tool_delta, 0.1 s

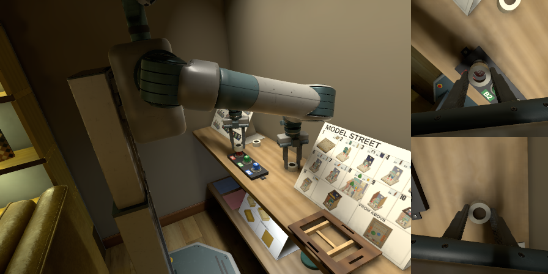R 330 629 938, 0 100 0, 100 0 4, 48. L 98 575 1105, 0 100 0, 98 0 -22, 48. Base. Camera 652, -6 41 91, 99 14 0

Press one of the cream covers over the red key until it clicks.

R500500500500500500489 L499500527500500500488 B500500500
